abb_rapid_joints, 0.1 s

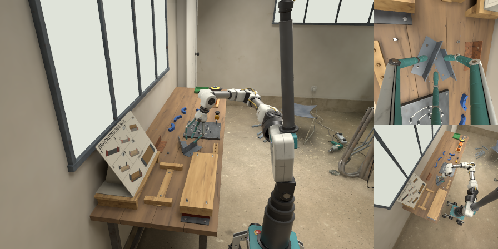R joints 109 78 -88 114 -91 77 -112, 555 -303 92, 35 13 -93, 81 -55 23, 52, tips 0 -32 200, 28 16 199, -28 16 199. Torso joints 212. Base. Camera 336 1160 907, 15 -89 -43, -99 -17 0
MoveAbsJ [108.7,77.7,-88.0,113.5,-90.7,77.5,-111.5], vmax, fine, tool0;
g_MoveTo 51.9;
Set_thumb [0.0,-32.2,200.0];
Set_index [28.2,16.0,199.3];
Set_middle [-28.1,16.2,199.3];
Set_torso [212.3];
Set_base [0.0,0.0,0.0];

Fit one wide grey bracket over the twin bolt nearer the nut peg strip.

MoveAbsJ [107.0,78.3,-88.8,113.7,-91.7,75.3,-112.4], vmax, fine, tool0;
Set_thumb [0.0,-32.3,199.4];
Set_index [28.3,16.0,199.3];
Set_middle [-28.2,16.2,199.2];
Set_base [0.0,0.1,0.0];
